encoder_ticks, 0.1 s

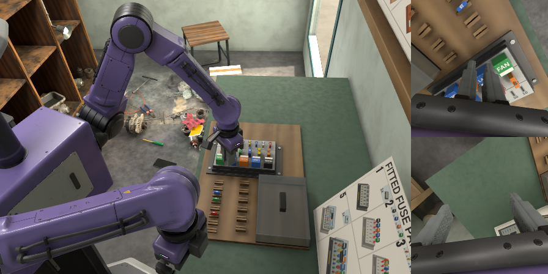R joints 140 6 55 78 115 98 -158, 489 2 293, 0 0 -100, 0 100 0, 94. L joints 160 13 -30 123 8 -39 41, 367 435 95, 0 0 -100, -88 47 0, 15. Torso joints 748. Base. Camera 701 -223 905, -39 61 -69, 88 47 -7
3644,2111,2672,2939,3359,3164,249,94,3870,2195,1709,3449,2141,1609,2512,15,748,0,0,2048

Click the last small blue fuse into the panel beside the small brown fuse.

3644,2111,2672,2938,3359,3164,250,94,3883,2188,1760,3484,2101,1623,2453,15,748,0,0,2048
